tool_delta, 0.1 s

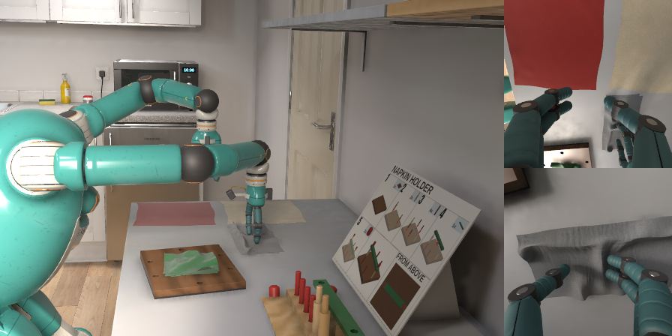R 23 536 1535, 0 100 0, -14 0 99, 53, tips 0 -35 145, 12 36 147, -12 34 147. L -130 415 1709, 0 100 1, 99 0 15, 46, tips 0 32 145, 12 -31 147, -12 -31 147. Base. Camera 559, 1 22 98, 100 -3 0

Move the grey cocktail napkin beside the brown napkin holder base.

R502500493500500500499t500500500i500498500m500500500 L500500500500500500499t500500500i500500500m500500500 B500500500
